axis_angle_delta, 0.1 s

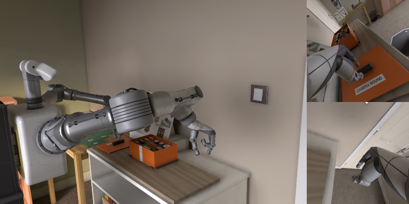R 549 -479 235, 0 0 -100, 87 -49 0, 16, tips 15 28 134, 16 74 135, 7 47 81, -11 44 71. L 599 309 77, 0 0 -100, -5 100 0, 12, tips 15 -30 134, 16 -70 135, 7 -47 80, -11 -43 71. Base. Camera -212 -1167 665, 59 78 -21, 79 -61 -4

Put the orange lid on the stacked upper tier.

right position: 0.0 0.0 0.0; gripper: 1.7; thumb: 0.0 0.0 0.0; index: 0.0 0.0 0.0; middle: 0.0 0.0 0.0; ring: 0.0 0.0 0.1
left position: 0.1 -0.1 -0.1; thumb: -0.1 -0.1 0.0; index: 0.0 0.1 0.0; middle: -0.1 0.0 -0.1; ring: 0.0 0.0 0.0
base: 0.0 0.0 0.0
